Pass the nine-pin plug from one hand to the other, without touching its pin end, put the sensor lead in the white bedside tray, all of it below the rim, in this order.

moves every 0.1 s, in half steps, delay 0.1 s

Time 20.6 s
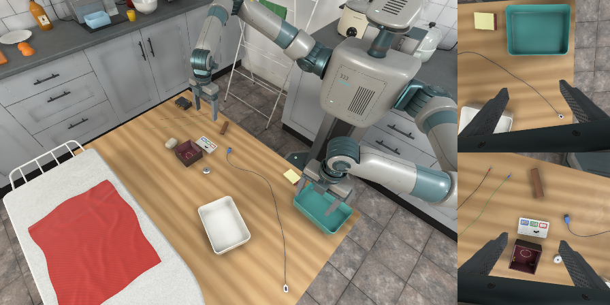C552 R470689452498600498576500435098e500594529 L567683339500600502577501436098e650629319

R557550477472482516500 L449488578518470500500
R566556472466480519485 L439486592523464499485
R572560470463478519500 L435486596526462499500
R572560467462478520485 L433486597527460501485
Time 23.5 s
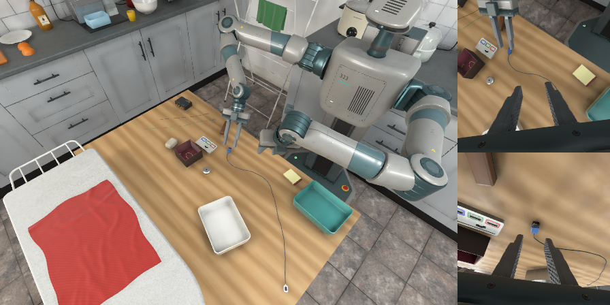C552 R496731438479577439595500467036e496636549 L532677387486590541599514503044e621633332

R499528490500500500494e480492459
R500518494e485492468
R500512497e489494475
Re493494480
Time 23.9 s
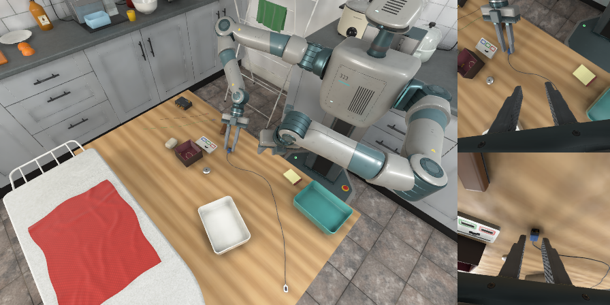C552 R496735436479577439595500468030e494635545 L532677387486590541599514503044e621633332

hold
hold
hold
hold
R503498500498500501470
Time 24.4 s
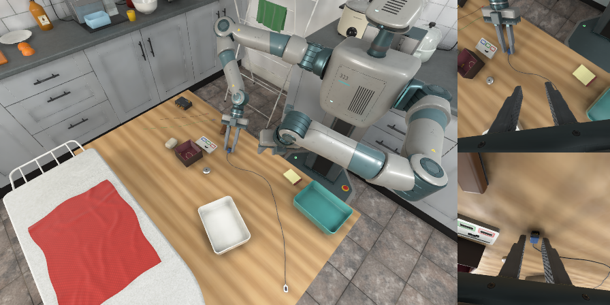C552 R496736436479577439595500468030e493634543 L532677387486590541599514503044e621633332

hold
R503498500
hold
hold
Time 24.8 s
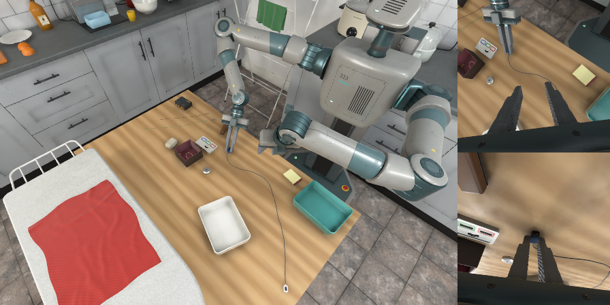C552 R496736436479576439595500467015e493635543 L532677387486590541599514503044e621633332

hold
R503482500 L503500503503498500500
R503464500500498500500 L500504506504494499500
R506442498500490500500 L495508510507488499500
R509430492500480500500 L493512514511482501500
R514422485497468500500 L490516516514478501500
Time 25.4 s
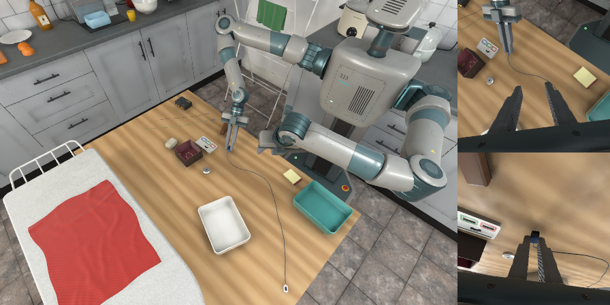C552 R496732436480576438595500469015e494632545 L532677388485589542599514506044e621634332

R519418479497460500500 L487518519516476500500
R522418473497456500500 L484518519516476500500
R525422468497456500500 L486518520517474501500
R530426461497456500500 L487520519517474501500
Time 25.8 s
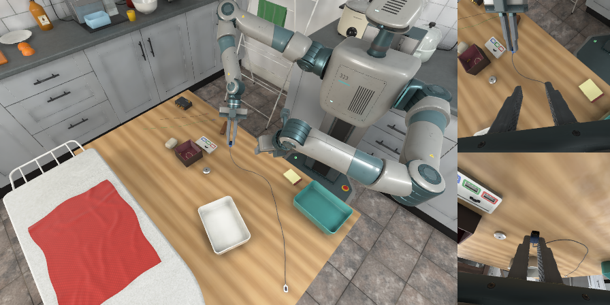C552 R499717432496575434600499493015e497608538 L529681392478585548597512522044e622640330

R533432456496456498500 L486520517517474501500
R538438449496454498500 L484518519517474501500
R540442445496454498500 L484518519518474500500
R541448441497454500500 L484518519517474498500
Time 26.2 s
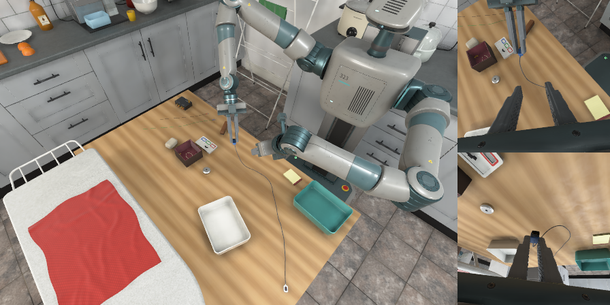C552 R503707425512574434599499516015e500593526 L526684394471581552593510536044e624644329

R543450439497454500500e515454400 L486518517516476500500
R544452441496456498500 L487518519517476501500e507526496
R543452442496456498500e505486429 L486516517517476501500
R538458452496462498500e500496445 L487514516514478501500
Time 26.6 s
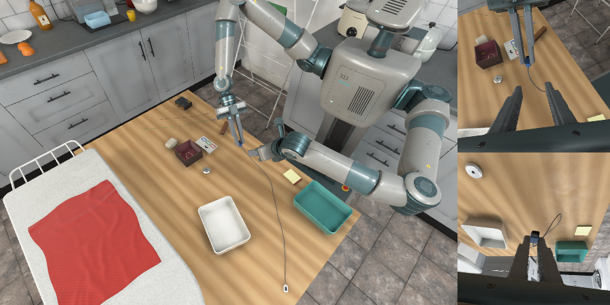C552 R510698414530573438591499542015e503583509 L523688397464576554586505550044e625648328

R531466460497468500500e494506460 L490512513511480501500
R523476472497476500500e492510475 L495508510508486501500
R516482481497484500500e491512484 L497504505506490500500
Re492510491 L500502503
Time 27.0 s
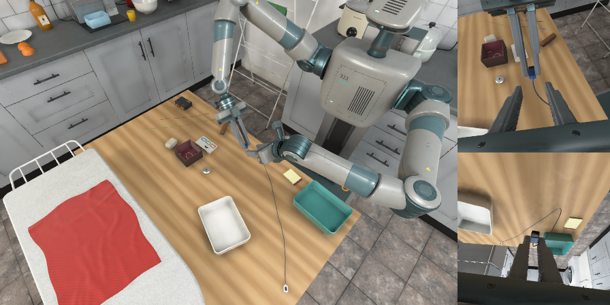C552 R515693407542572444580499560015e503582501 L521690400457572555580501561044e627651328

R505494496
hold
hold
L496508511500500500493
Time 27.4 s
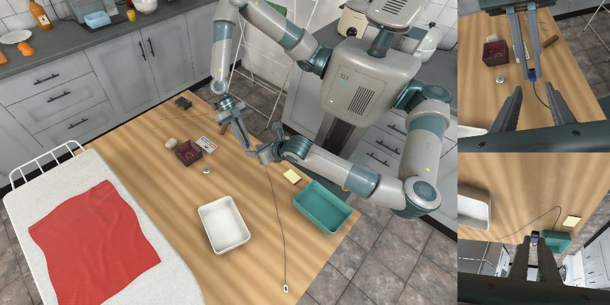C552 R516692406544571445578500562015e503583501 L520691400456571555578500562044e627652328

L489518520501500502487
L484524527
L484524524501500502486
L487518519
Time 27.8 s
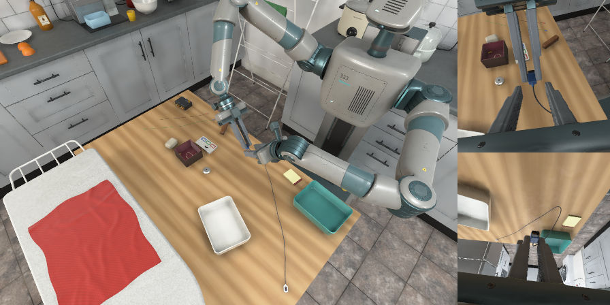C552 R516692406544571445578500562015e503583501 L518694403456570556578500562044e624654330

L493512514
hold
hold
L501498502
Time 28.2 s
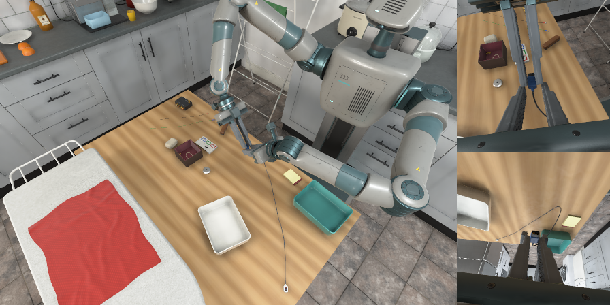C552 R516692406544571445578500562015e503583501 L517696405456570556578500562030e623655331

L501498502500500500470
hold
L503498500
hold
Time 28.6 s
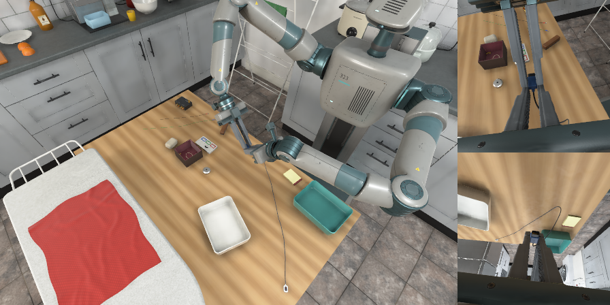C552 R516692406544571445578500562015e503583501 L516696405456570556578500562015e623655331

hold
hold
R503498500500500500529
hold
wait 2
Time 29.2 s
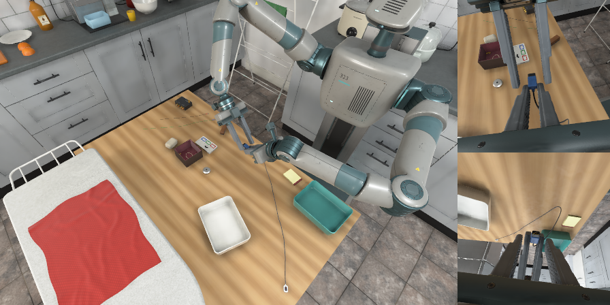C552 R516692406544571445578499562044e502583501 L516696405456570556578500562015e623655331

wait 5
R504498499
hold
hold
hold
R487478516498502501500e501502526 L505488488500496503500
R471458530498506501503e503500558 L508476472501494504500
R447440540496516498500e509498584 L512454447502488509500
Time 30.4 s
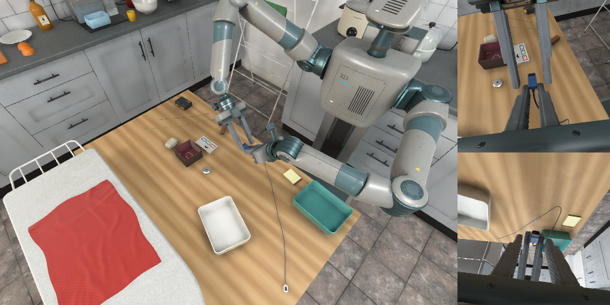C552 R516691406544571445578500562044e503583502 L516696405455570556578500563015e623655331

R432438537493528498517 L515436426505484512500
R414448526492538497500 L518424408505480515500
R404458511490542495515 L519416396504478517500
R395472498490542495500 L519414391506478519500
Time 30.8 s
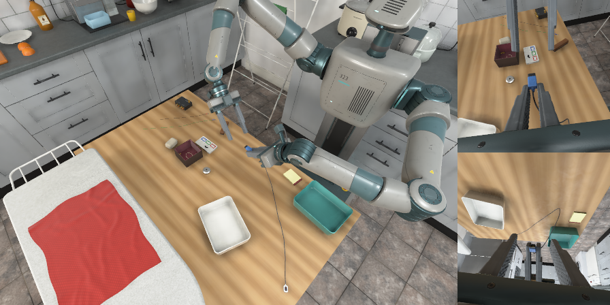C552 R505682412537568437586501551063e505582517 L518687394446566553572503569015e632652325

R393484489490540495516 L521412390506478519500
R403490489492536497500 L521410390506478519500
R420494490493530498516 L521408390506478519500e574480476
R445494492494522500500 L522410391506476519500
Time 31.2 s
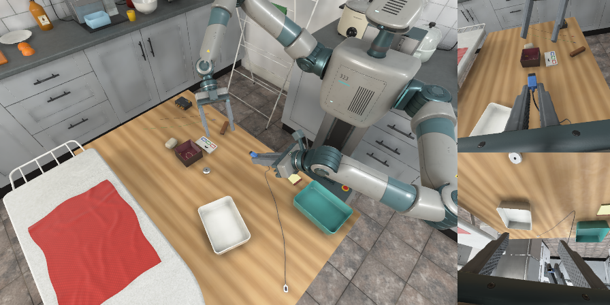C552 R485678411521563425596500527108e503586523 L522671373432557546560509579015e649649318

R464496494497516500500 L524410390506476519500
L524412390506476519500
L523410388506476519500
L523410388506476519500
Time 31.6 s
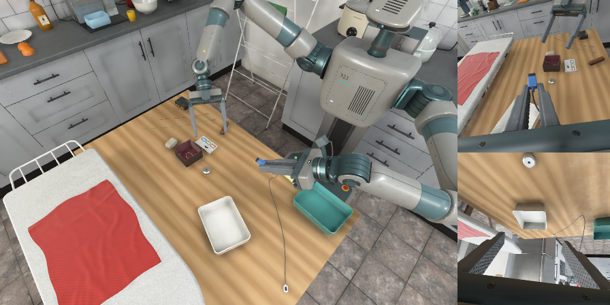C552 R478678410515562423598500519110e503587524 L524657356422549538549512586015e659646316

L524408387504476517500
L524408387506478519500
L524408387506478519500
L524410387506476519500
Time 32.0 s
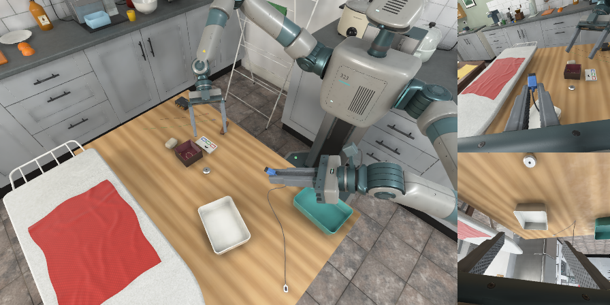C552 R478678410515562423598500518110e503587524 L528642337412539528536513592015e667644314

L524410387506476519500
L525410388504476517500
L525408388506476519500e524480500
L525406391504476520500
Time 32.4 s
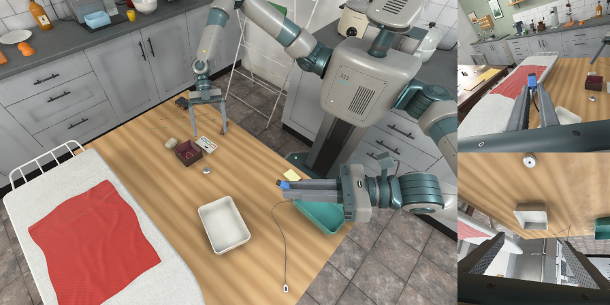C552 R478678410515562423598500518110e503587524 L532627317406529517522513597015e673642314

L525402394504476520500
L523392398504476520500
L523388407504474517500
R501498502 L519380418506474519500
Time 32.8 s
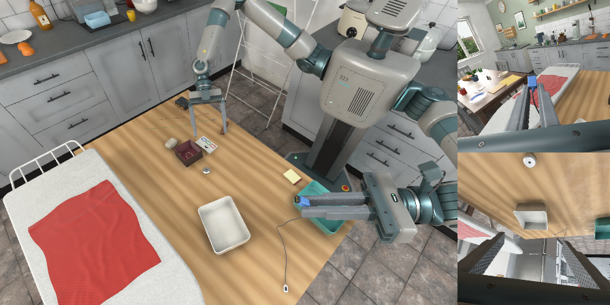C552 R478678410514562423598500518110e503588524 L535611299402517505507511599015e675637314

L518374429506476519500
L516366442506476519500
L512362453506476519500
L510358465506476519500
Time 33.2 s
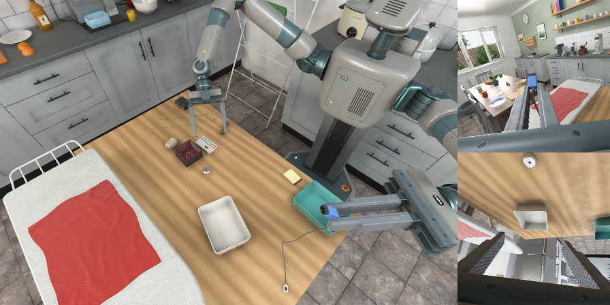C552 R478678410515562423598500518110e503588524 L538587284401506490490507599015e673627315

L507356478506476519500
L504356489506476519500
L499356496504476517500
L493366504502482514500e460420527
